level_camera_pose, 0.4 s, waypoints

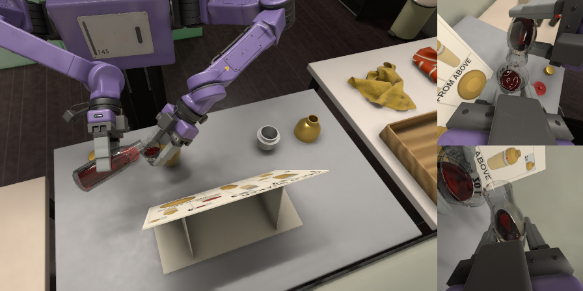R -224 545 304, 14 43 -89, 2 -90 -43, 56. L -135 577 363, -61 65 -46, -59 1 81, 48. Base. Camera 738, 4 83 56, 100 -4 0
R444636326514543411502410457056 L466644341439565454441501581048 B500500500

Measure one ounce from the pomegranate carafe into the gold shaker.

R444637326516545412497411454046 L465645341434558452441500581038
